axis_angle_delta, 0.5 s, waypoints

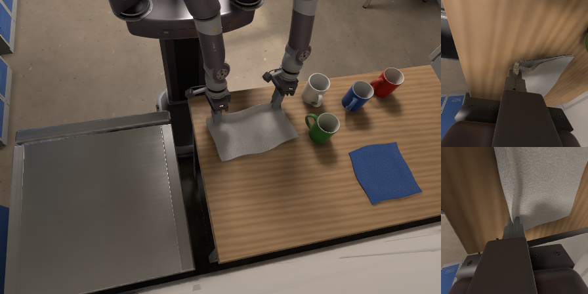R 390 35 54, 25 0 -97, 96 16 25, 2. L 365 265 55, 30 -19 -94, 96 7 29, 3. Camera 875 -119 987, -37 14 -92, 20 98 7

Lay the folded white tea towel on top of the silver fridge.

right position: 8.0 -3.5 15.3; rotation: -0.67 -0.36 -0.65 6.6; gripper: 0.0
left position: 8.6 -3.6 15.2; rotation: 0.67 -0.27 -0.69 3.5; gripper: 0.5
